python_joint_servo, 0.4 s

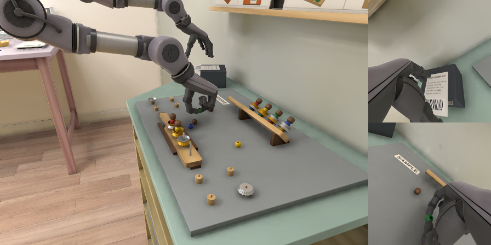R joints -4 11 82 8 -41 5, 444 -359 37, 0 0 -100, 100 -8 0, 3, tips 15 31 109, 22 56 110, 5 44 67, -11 40 59, -27 37 54. L joints 31 -18 51 156 48 -165, 623 -25 130, 0 0 -100, -100 0 0, 96, tips 15 12 123, 26 -105 124, 5 -106 125, -16 -106 122, -40 -102 103. Torso joints 649. Base. Camera 97 -961 351, 39 81 -45, 90 -44 -2
right.servo_j([-0.078, 0.192, 1.429, 0.141, -0.708, 0.082])
right.gripper.move(0.003)
right.move_thumb(0.015, 0.031, 0.109)
right.move_index(0.022, 0.056, 0.110)
right.move_middle(0.005, 0.044, 0.067)
right.move_ring(-0.011, 0.040, 0.059)
right.move_little(-0.027, 0.037, 0.054)
left.servo_j([0.541, -0.313, 0.895, 2.715, 0.832, -2.878])
left.gripper.move(0.096)
left.move_thumb(0.015, 0.012, 0.123)
left.move_index(0.026, -0.105, 0.124)
left.move_middle(0.005, -0.106, 0.125)
left.move_ring(-0.016, -0.106, 0.122)
left.move_little(-0.040, -0.102, 0.103)
torso.move(0.649)
base.move(0.000, 0.000, 0.000)

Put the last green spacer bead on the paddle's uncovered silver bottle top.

right.servo_j([-0.310, 0.504, 1.659, 0.520, -0.690, -0.054])
right.gripper.move(0.000)
right.move_thumb(0.017, 0.036, 0.107)
right.move_index(0.022, 0.052, 0.108)
right.move_middle(0.005, 0.045, 0.065)
right.move_ring(-0.012, 0.042, 0.058)
right.move_little(-0.027, 0.039, 0.052)
left.servo_j([0.541, -0.313, 0.895, 2.714, 0.832, -2.877])
